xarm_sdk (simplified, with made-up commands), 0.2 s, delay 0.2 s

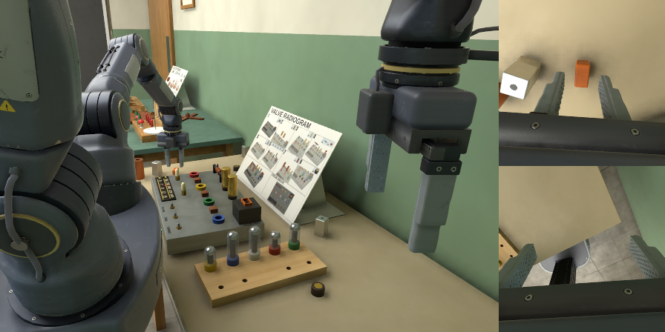R 421 -336 374, 0 0 -100, -21 -98 0, 110. L 226 729 47, 0 0 -100, 95 -32 0, 40. Base. Camera 204 -620 538, 21 91 -35, 97 -22 1
right.set_servo_cartesian([420.7, -335.8, 374.1, -179.8, 0.1, -12.4])
right.set_gripper_position(850)
left.set_servo_cartesian([225.7, 729.1, 47.2, 179.8, 0.2, 71.3])
left.set_gripper_position(307)
base.move(0.0, 0.0, 0.0)

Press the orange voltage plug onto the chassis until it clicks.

right.set_servo_cartesian([420.7, -335.9, 374.2, -179.8, 0.1, -12.4])
left.set_servo_cartesian([225.8, 729.3, 23.2, 179.9, -0.1, 71.6])
base.move(0.1, 0.0, 0.0)
